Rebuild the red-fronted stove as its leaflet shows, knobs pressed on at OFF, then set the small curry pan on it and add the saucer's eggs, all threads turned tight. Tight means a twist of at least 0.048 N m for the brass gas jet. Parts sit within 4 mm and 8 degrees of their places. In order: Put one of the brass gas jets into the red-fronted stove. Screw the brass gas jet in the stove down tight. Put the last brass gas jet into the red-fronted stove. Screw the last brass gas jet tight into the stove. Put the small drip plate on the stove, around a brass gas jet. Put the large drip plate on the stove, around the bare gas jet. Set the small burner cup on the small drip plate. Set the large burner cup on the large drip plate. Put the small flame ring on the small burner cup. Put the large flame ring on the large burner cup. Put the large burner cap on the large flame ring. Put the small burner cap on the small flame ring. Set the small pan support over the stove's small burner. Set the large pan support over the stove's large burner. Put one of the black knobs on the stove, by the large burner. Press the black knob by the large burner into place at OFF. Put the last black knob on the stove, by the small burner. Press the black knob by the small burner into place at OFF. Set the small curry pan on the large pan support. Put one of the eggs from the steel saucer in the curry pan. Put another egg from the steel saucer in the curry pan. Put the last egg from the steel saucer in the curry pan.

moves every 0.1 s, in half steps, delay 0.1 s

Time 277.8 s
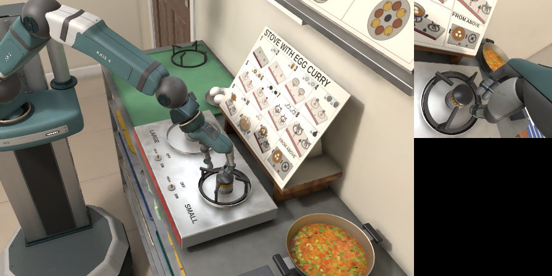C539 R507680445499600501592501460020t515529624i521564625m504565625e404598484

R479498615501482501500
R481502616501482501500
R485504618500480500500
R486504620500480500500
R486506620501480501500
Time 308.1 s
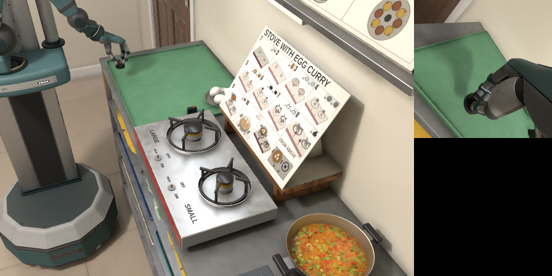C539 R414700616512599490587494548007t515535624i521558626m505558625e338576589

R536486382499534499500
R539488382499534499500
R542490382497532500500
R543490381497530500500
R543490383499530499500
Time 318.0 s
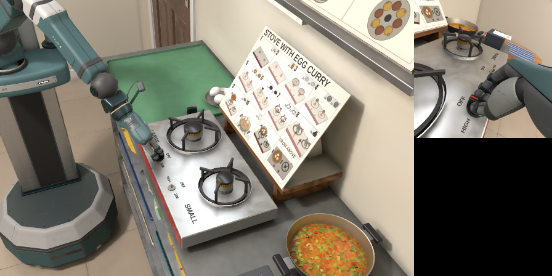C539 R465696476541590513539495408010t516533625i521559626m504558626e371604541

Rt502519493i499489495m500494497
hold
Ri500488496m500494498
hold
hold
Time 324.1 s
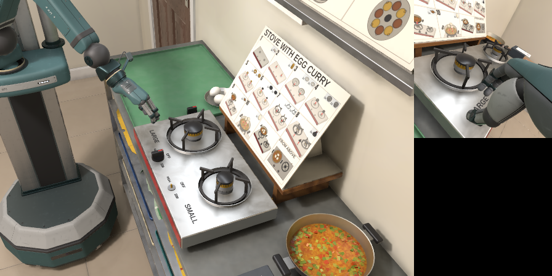C539 R457688511532594512563488423040t515519624i521575625m504575626e360588559

R506514602488464513500
R507514598488464513500
R509512594487464512500
R509512591485464511500
R511512590485464511500
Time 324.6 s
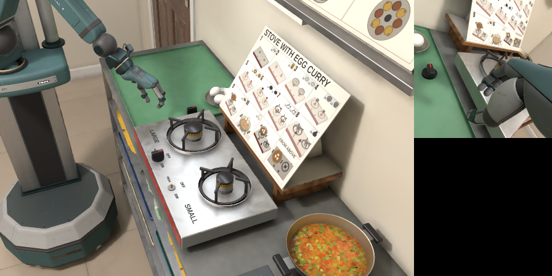C539 R457692537517598507586489451040t515519625i521575625m504575626e360585567

R513512590487464509500
R513512590487464509500
R513512590487464509500
R515512591487464509500
R515514594487464506500
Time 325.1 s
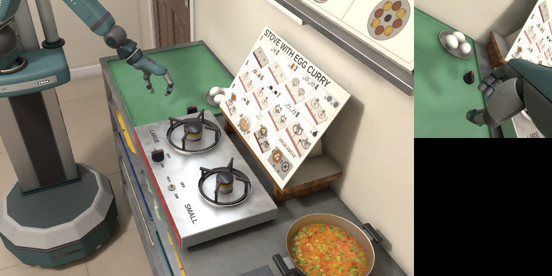C539 R460696559508600498598492482040t515519625i521575625m504575626e362586573

R517514597487464506500
R517512600488464505500
R518514607488462505500
R516516614490462504500
R516516620491466502500
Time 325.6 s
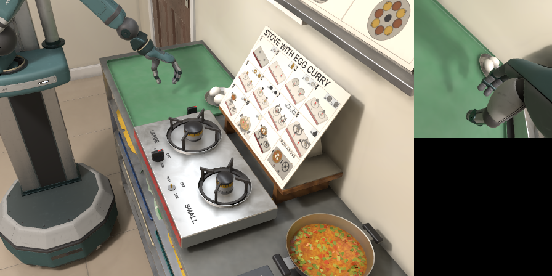C539 R464699580504599489599497512040t515519625i521575625m504575626e367588581

R513514617493470501500
R509512600497476500500
R506508578500484500500
R502504547500492500500
hold
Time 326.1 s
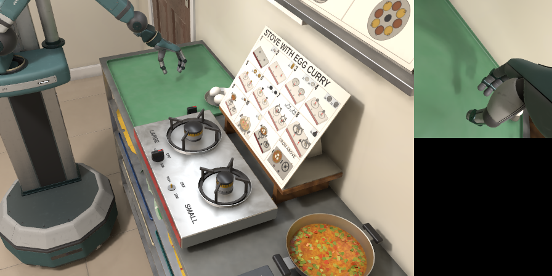C539 R467702607506599485593500536040t515519625i521575625m504575626e372592590

hold
hold
R499500501 B501500500
B507500500
B520500500
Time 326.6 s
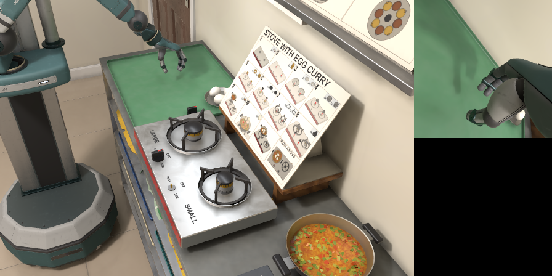C539 R467702608506599485593500537040t515519625i521575625m504575626e372592591

B534500499
B547500498
B556500498
B563500499
B565500498
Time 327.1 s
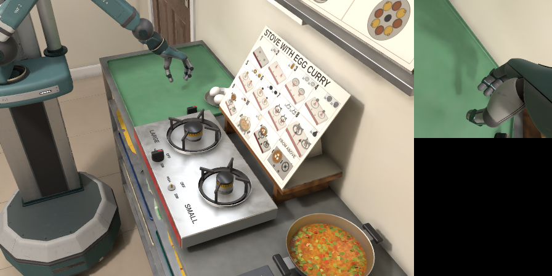C539 R475702588506599485593499536040t515519625i521575625m504575626e379592574

B563500498
B557500498
B549500499
B538500499
B523500499
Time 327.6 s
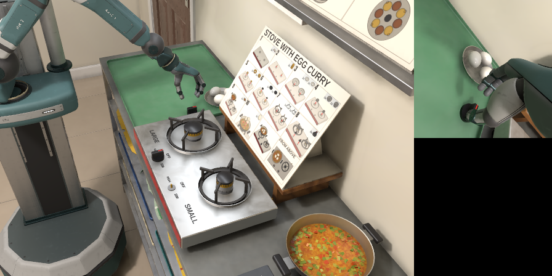C539 R486702560506599485593500536040t515519625i521575625m504575626e391592545

B509500500
hold
hold
hold
R499518499497496500500
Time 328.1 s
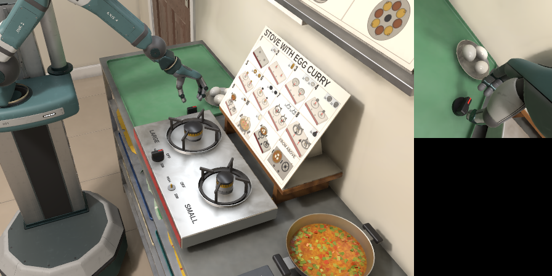C539 R488702556506599485593500536040t515519625i521575625m504575626e393592540

R497536500496494498500
R497542500496494498500
R499538499
R500528500
R500520500
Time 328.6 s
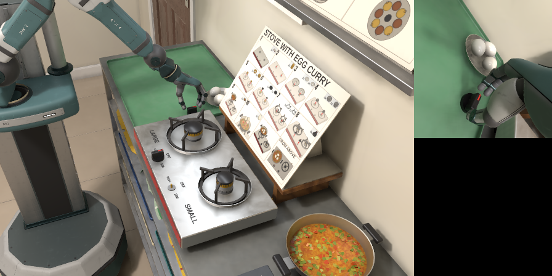C539 R487710556507598483592500539040t515519625i521575625m504575626e396595540

R500510500
hold
hold
Rt500507500i500495500m500494500
hold
Rt500506500i500495500m500494500
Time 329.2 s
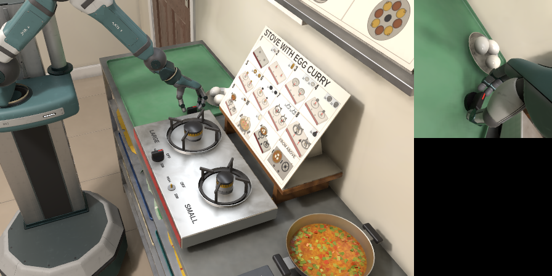C539 R487713556507598483592500539038t515521625i521574625m504573626e398597541

Rt500501500i500499500m500499500
Rt500506499i500497500m501498499
Rt501512497i500494498m501496498
Rt501515496i500492498m500495498
hold
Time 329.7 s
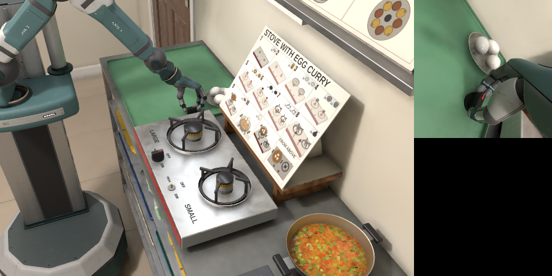C539 R487713556508598483592500539032t515524625i521571625m504571626e398597541

Ri500492499m500494499
Rm501494498
Ri499491498
R500498500
R500494500
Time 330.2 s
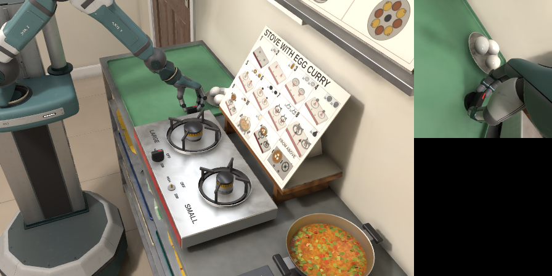C539 R487713556508598483592500539030t516525624i521570625m504570625e398597541

R500488500
R500478500t500510498i500495499m500496499
R499466499
R499446493
R498430486500502500500
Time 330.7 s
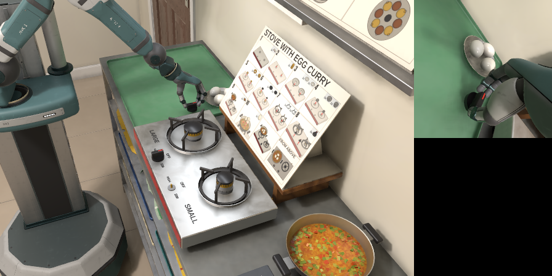C539 R487707556508598483592500539031t516524624i521570625m504570625e396595540

R498418464500506500500
R496416445500510500500
R494424425500514500500
R494436412500518500500t500511498i499494499m500495499
R491450400500520500500
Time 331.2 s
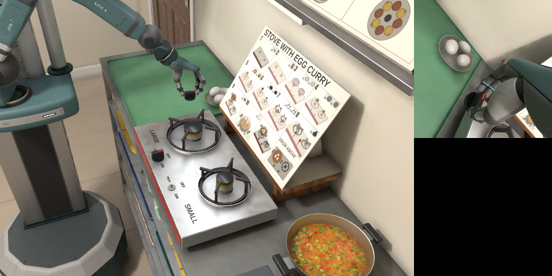C539 R486688544507598482595499531031t516524624i521570625m504570625e385586536

R492460395500520500500t500513497i500493498
R490470390499520501500i500492498m500494498
R491476388499522501500t501514497
R491482385500522500500
R491486385500522500500
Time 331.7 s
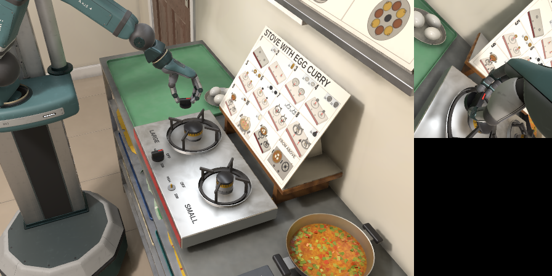C539 R484679517503598482599500513030t516525624i521570625m503570625e378583528

R491492385500522500500
R491496385499522501500
R488500385499520501500
R488502385500520500500
R488504385499520499500
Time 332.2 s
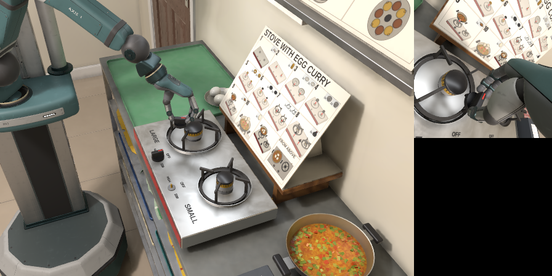C539 R481677489499598482600500494030t516525624i521570625m503570625e378583521

R491508385499520499500
R489514386500520500500
R489518386500520500500
R488524390500518500500
R489528397499516499500
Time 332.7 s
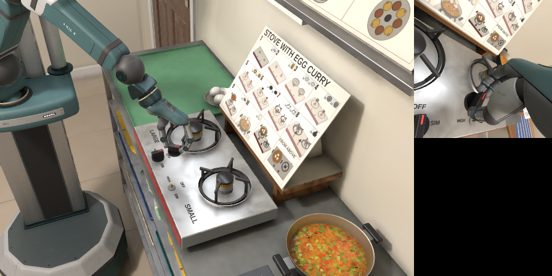C539 R479681461496598482597500476030t516525624i521570625m503570625e382587511

R490534420499512499500
R493534444499508499500
R496522471
hold
hold
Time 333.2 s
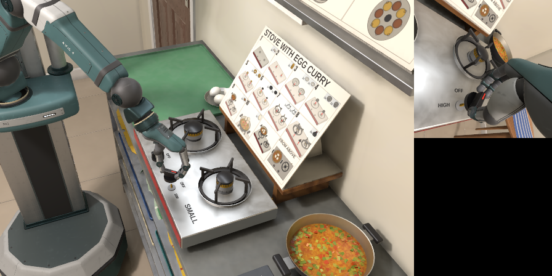C539 R477688447495598482595499469030t516525624i521570625m503570625e386593503

hold
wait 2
R500502500t499513497m501494498
R500506500
R500510500501500501500
R499512501
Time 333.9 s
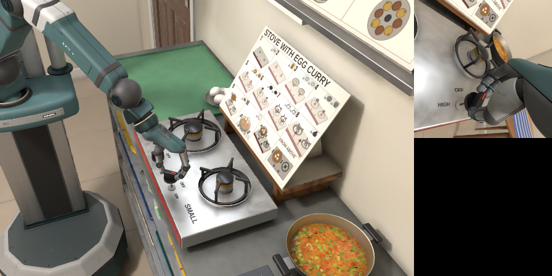C539 R477688446495598482595499469030t515525624i521570625m504570625e386593503

R500512503501502499500
R501512501501502499500
R500512500
R500512500
R500512500
